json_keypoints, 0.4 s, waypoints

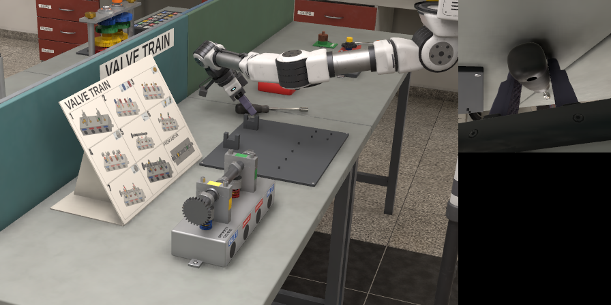R 773 -145 876, -54 -31 -78, 50 -87 0, 33. Base. Camera 92 1967 1671, 31 -87 -39, -94 -35 3
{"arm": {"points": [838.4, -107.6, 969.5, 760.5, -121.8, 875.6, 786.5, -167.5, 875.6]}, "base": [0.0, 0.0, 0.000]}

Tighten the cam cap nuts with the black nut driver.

{"arm": {"points": [838.1, -105.5, 978.5, 768.3, -133.9, 884.6, 778.2, -151.3, 884.6]}, "base": [0.0, 0.1, 0.000]}
